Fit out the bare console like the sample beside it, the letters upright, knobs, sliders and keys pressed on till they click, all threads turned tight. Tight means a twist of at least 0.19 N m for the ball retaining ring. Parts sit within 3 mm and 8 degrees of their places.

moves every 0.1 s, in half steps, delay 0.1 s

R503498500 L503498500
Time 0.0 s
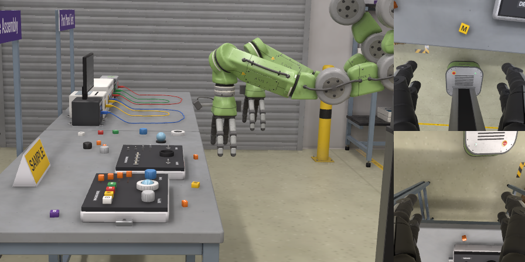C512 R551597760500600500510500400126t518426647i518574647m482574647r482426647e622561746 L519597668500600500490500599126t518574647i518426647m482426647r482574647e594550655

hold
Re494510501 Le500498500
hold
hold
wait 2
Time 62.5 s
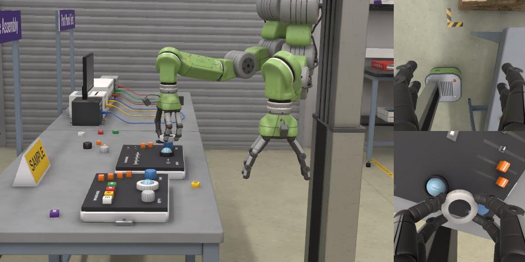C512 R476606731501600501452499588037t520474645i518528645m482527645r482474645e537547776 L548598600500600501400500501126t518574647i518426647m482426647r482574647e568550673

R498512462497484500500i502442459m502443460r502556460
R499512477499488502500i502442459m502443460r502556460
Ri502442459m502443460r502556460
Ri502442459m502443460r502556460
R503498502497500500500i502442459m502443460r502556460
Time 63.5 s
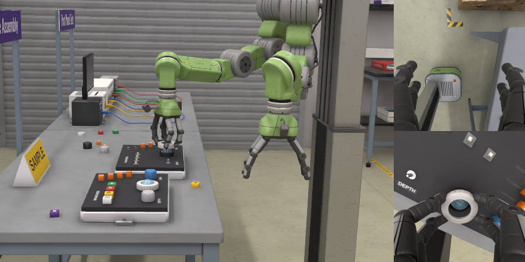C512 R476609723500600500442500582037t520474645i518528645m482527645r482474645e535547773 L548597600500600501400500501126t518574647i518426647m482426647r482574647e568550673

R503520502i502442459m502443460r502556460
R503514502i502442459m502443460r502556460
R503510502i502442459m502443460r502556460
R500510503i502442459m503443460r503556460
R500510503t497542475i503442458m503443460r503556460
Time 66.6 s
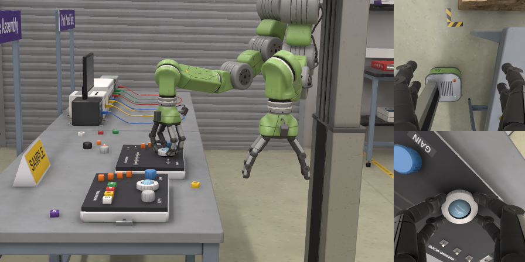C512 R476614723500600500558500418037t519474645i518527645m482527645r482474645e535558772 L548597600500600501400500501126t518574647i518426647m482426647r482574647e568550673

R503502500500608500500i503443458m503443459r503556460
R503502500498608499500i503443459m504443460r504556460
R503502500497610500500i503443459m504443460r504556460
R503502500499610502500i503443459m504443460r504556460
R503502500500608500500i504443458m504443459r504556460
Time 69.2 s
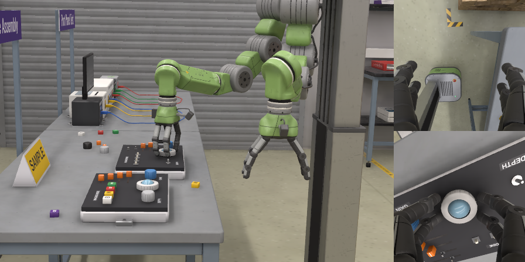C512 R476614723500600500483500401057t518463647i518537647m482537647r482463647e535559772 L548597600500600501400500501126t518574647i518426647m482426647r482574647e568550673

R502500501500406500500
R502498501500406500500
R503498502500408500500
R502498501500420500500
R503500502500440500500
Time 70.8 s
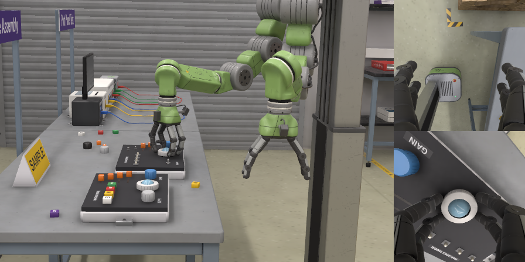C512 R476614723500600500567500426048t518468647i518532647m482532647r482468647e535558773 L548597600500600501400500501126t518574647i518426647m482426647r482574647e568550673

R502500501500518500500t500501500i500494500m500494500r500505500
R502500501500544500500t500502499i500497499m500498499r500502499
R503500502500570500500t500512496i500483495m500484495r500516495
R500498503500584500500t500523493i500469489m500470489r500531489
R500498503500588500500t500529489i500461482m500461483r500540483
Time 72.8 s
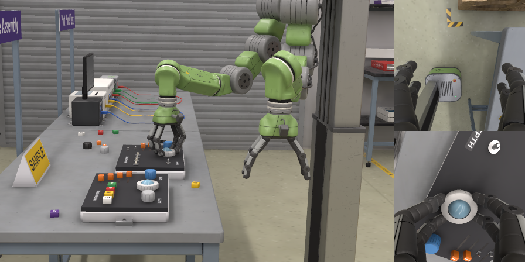C512 R476615723500600500415500448038t519473646i518526646m482528646r482472646e535561772 L548597600500600501400500501126t518574647i518426647m482426647r482574647e568550673

hold
hold
hold
hold
Rt499514496i500478493m500478493r500522493
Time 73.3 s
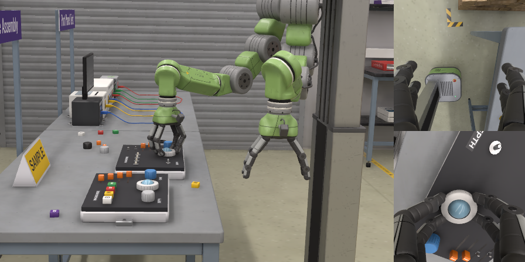C512 R476615723500600500418500442037t520473645i518527646m482527646r482472646e535561772 L548597600500600501400500501126t518574647i518426647m482426647r482574647e568550673

R503496502t500501500i500498500m500498500r500502500
Rt500499500i500501500m500501500r500499500
Rt500499500i500501500m500501500r500499500
Rt500499500i500501500m500501500r500499500
R502496501t500498500i500502500m500502500r500499500
R500488503t499491500i500509500m500508500r500493500
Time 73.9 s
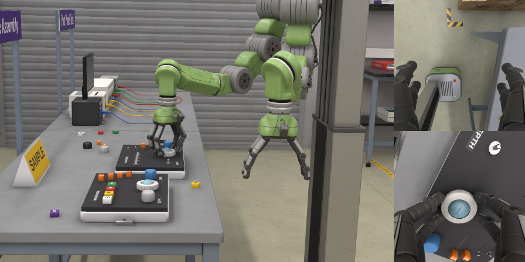C512 R476614723500600500418500442044t520470646i518530646m482531647r482469647e535561772 L548597600500600501400500501126t518574647i518426647m482426647r482574647e568550673

R500476503t499488501i500513500m500513500r500488500
R502458504t499492501i500509500m500509500r500490500
R503442502r500496500
R503440502
R502448501
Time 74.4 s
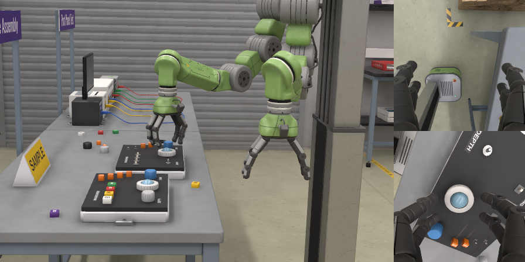C512 R476603723499600500418500442065t519459647i518541646m482541647r482458647e534558772 L548597600500600501400500501126t518574647i518426647m482426647r482574647e568550673

R502468501
hold
hold
hold
B502498504
B509492517
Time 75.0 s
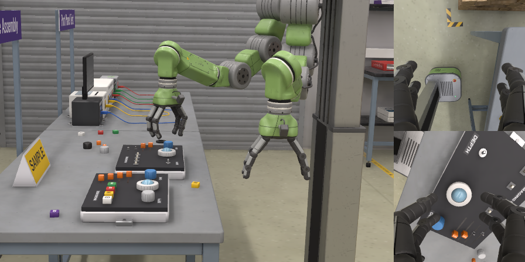C512 R476600723500600500418500442065t519459647i518541646m482541647r482459647e533556771 L548597600500600501400500501126t518574647i518426647m482426647r482574647e568550673

B518484534
B528477551
B535473562
B539470569
B538470568
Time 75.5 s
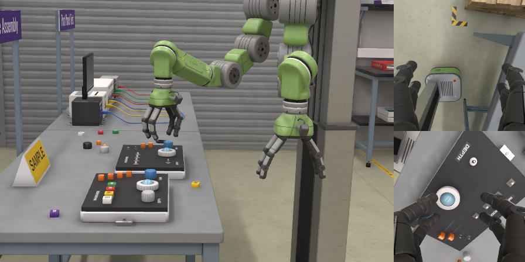C512 R470599714499600500429500430065t519459647i518541646m482541647r482459647e516556770 L561597604499600500401499485126t518574647i518426647m482426647r482574647e568550680

B534472563
B527478551
B519485536
B509493518
hold
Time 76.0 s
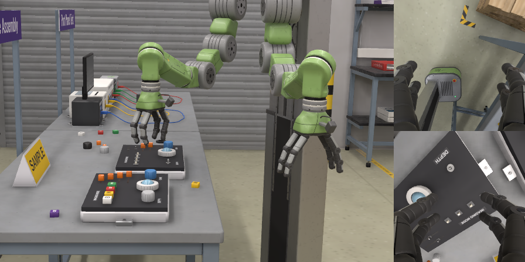C512 R464600702500600500443500418065t519459647i518541646m482541647r482459647e502556766 L573597610500600500406500467126t518574647i518426647m482426647r482574647e568550686

hold
hold
hold
hold
hold
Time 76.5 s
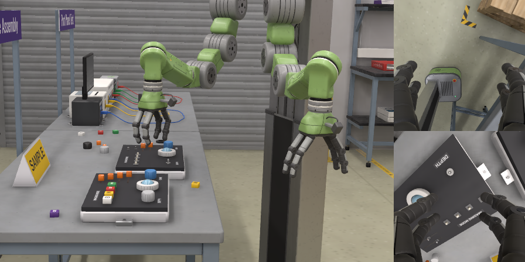C512 R465600701499600500443500418065t519459647i518541646m482541647r482459647e502556766 L574598610499600501406500467126t518574647i518426647m482426647r482574647e568550686

hold
hold
hold
R494498515t500504500i500495500m500496500r500504500
R481498530502496501500t500505500m500495500r500505500
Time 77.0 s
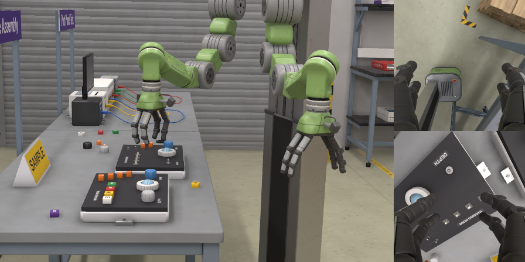C512 R464600701500600500443500418065t519460647i518541646m482541647r482459647e502557767 L574597610499600501406500467126t518574647i518426647m482426647r482574647e568550686

R466500550502494501500t500505500i500495500m500495500r500505500
R455500566500492503500t500505500i500495500m500495500r500505500
R443500582502490504500i500496500m500495500r500505500
R435498594504488505500t500507498i500490498m500490498r500510498
R430498600504488505500t500501500i500498500m500498500r500502500
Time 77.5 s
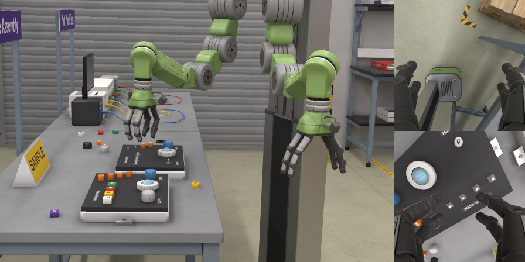C512 R453600717497600501449500414050t519467647i518533646m482533647r482467647e500559776 L574597610500600501406500467126t518574647i518426647m482426647r482574647e568550686

R429498602504488505500
R430500600504488505500m500502501
R430500600504488505500m500501500r500499500
R429502602504486505500
R430504600504486505500 L500498503
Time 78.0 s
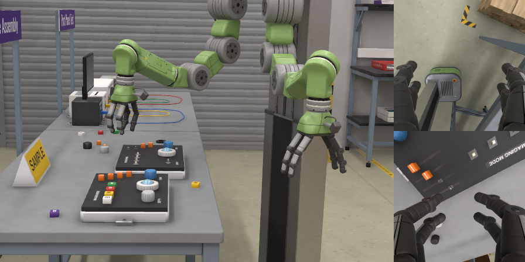C512 R434600742493600503458500409048t519468647i518531647m482532647r482468647e496560787 L574597610499600501406500467126t518574647i518426647m482426647r482574647e568550685

R431512598504488505500
R434524595503488507500
R443540582501490506500
R457550566501490506500
R472552542502492504500
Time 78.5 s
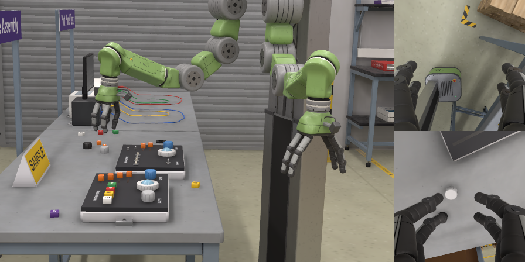C512 R417606765489599503469500405048t519468647i518531647m482532647r482468646e492563795 L574597610499600501406500467126t518574647i518426647m482426647r482574647e568550685

R486550522502494504500
R495538511
R499526504500498503500
R500510503
hold
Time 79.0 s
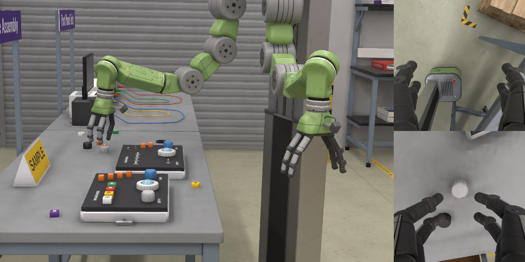C512 R414617770487599504473500404048t519468647i518531647m482532647r482468646e493566797 L574597610499600501406500467126t518574647i518426647m482426647r482574647e568550685

R500498503
hold
R502502501t500504500i500497500m500497500r500503500
R500516500t500506500i500495500m500495500r500505500
R500530500t500506500
R500532500t500506500i500495500m500495500r500505500
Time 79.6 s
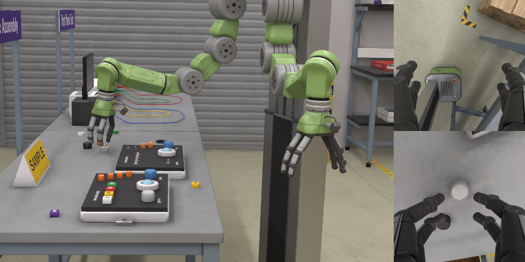C512 R414619769487599504473500404040t519472647i518528647m482529647r482471646e493566797 L574597610500600501406500467126t518574647i518426647m482426647r482574647e568550685

R499526502t500506500i500495500m500495500r500505500
R500516503t500506500i500495500m500495500r500505500
R500506503t500506500i500495500m500495500r500505500
Rt500501499i500501500m500495500r500505500
Rt500500499i500500499m500495500r500505500
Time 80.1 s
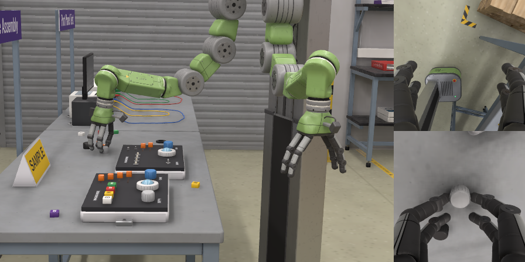C512 R413624769487599504473500404028t519480647i518524647m482522647r482478646e493567797 L574597610500600501406500467126t518574647i518426647m482426647r482574647e568550685

Rm500495500r500505500
Rm500495500r500505500
R500500503i500501500m500495500r500505500
Rm500495500r500505500
Rm500495500r500505500
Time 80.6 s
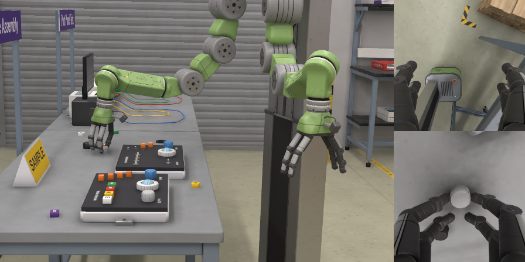C512 R413624769487599504473500404030t519479646i518525646m482514647r482486647e493567797 L574597610500600501406500467126t518574647i518426647m482426647r482574647e568550685

Rm500495500r500505500
Rm500495500r500505500
Rm500495500r500505500
Rm500495500r500505500
Rt500509497i500487497m500488494r500512494
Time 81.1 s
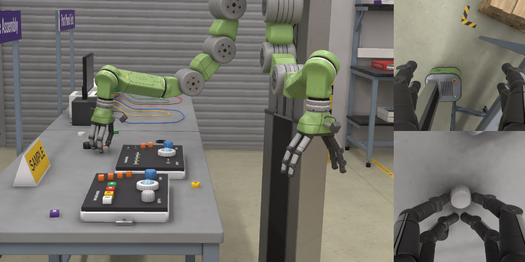C512 R414624769487599504473500404030t519479646i518526646m482507647r482493647e493567797 L574597610500600501406500467126t518574647i518426647m482426647r482574647e568550685

Rt500527487i500462482m500465475r500535475
Rt500540475i500446462m500452453r500548453
Rt500542471i500444456m500450447r500550447
Ri500444456
Rr500549449
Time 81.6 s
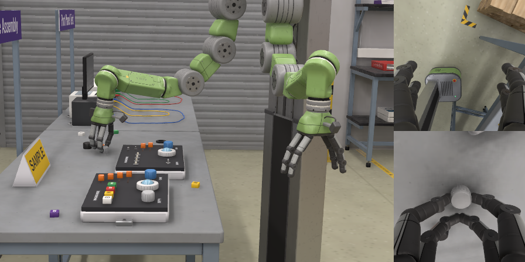C512 R414624769487599504473500404023t519483645i518523645m482504645r482496645e493567797 L574597610500600501406500467126t518574647i518426647m482426647r482574647e568550685

R502496501
R502492501t500540473
R503480500
R507466497
R519448484500502500500
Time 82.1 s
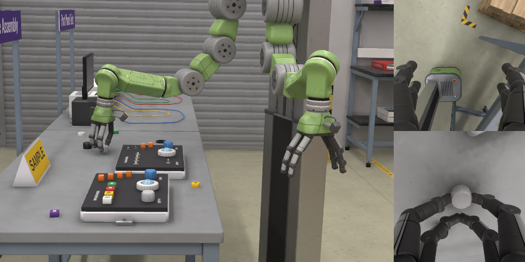C512 R414621769486599504473500404023t519483645i518523645m482504645r482496645e493566796 L574597610500600501406500467126t518574647i518426647m482426647r482574647e568550685

R536442464500506500500
R557444438500506500500
R574456418498506499500
R584468405498508499500
R586480405501508498500
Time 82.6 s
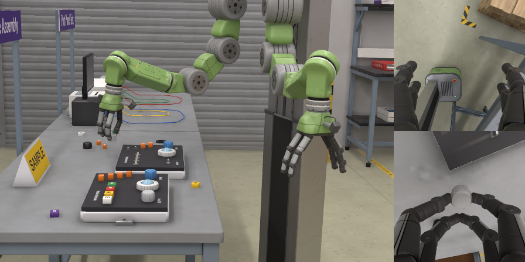C512 R427608754486599504468499405023t519484645i518523645m482504645r482496645e499565792 L574597610500600500406500467126t518574647i518426647m482426647r482574647e568550685

R586490405501506498500
R588496403498506499500
R588498403498508499500
R588498403498508499500
R588498403498506499500
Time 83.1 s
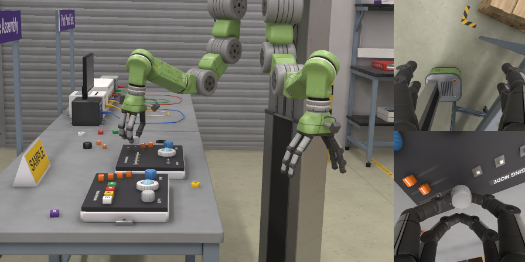C512 R449607729487599506462500408023t519484645i518523645m482504645r482496645e505565782 L574597610500600500406500467126t518574647i518426647m482426647r482574647e568550685

R585498406498506499500
R579500414498506499500
R568502426498506499500
R556502439498504499500
R543502454498504499500i501444455
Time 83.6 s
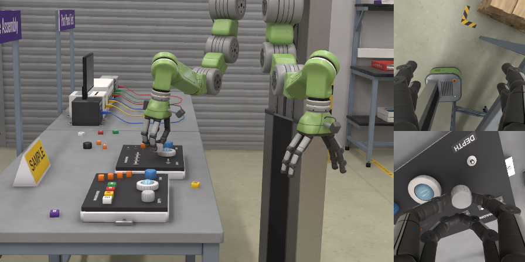C512 R469607706487599507457500410023t519484645i518523645m482504645r482496645e509562770 L574598610500600501406500467126t518574647i518426647m482426647r482574647e568550686

R529502470
R517504483
R510502493
hold
R500498503497500500500
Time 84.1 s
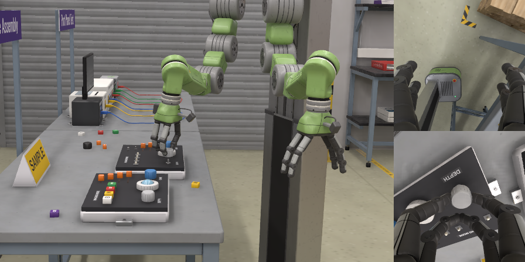C512 R475608700487599507455501410023t519483645i518523645m482504645r482496645e510561766 L574597610500600501406500467126t518574647i518426647m482426647r482574647e568550686

hold
R500498503
R500498503
R501502506
R499506509
R500510507
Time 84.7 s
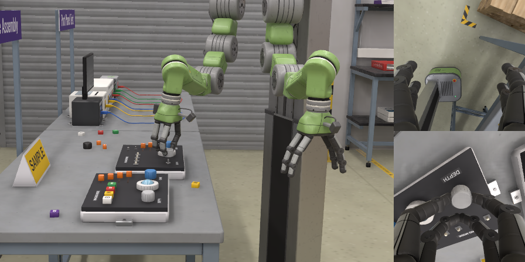C512 R475608700487599506455500410023t519483645i518523645m482504645r482496645e510561767 L574597610500600501406500467126t518574647i518426647m482426647r482574647e568550686

R501510506
R502512504
R502514504
R500516503
R500514503t499539474i501444455
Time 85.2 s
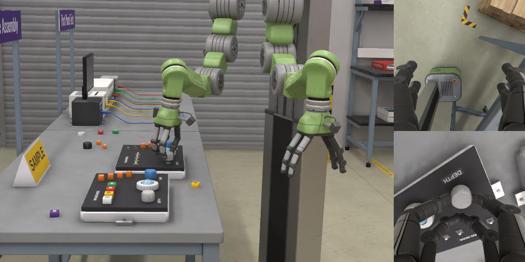C512 R474612701487599506455500411023t519484645i518523645m482504645r482496645e511563768 L574597610500600501406500467126t518574647i518426647m482426647r482574647e568550686

R500510503i501444455
R500506503i501444455
R500506503
hold
hold
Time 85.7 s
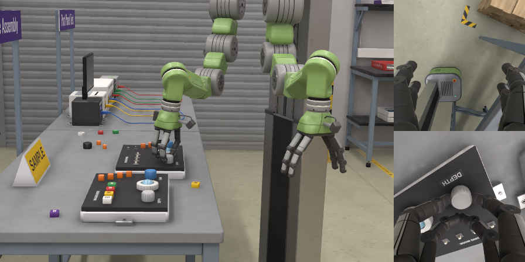C512 R474614701487599505455499410023t518483645i518523645m482504645r482496645e511563768 L574597610499600500406500467126t518574647i518426647m482426647r482574647e568550686

R500518503
R500530503
R501536506t501541471i500445458
R501538506
R503526507t501542472i500447462
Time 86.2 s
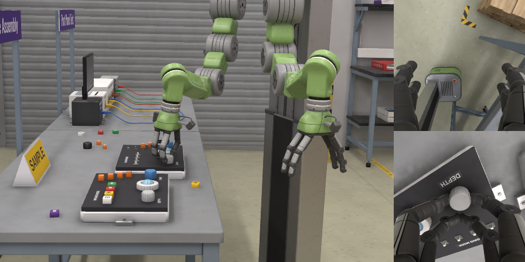C512 R474615700487599504456498410023t518481644i518520643m482504645r482496645e510563768 L574597611499600500406499467126t518574647i518426647m482426647r482574647e568550685

R503510507
R503496507
R503486507
R503484507i500447460
hold
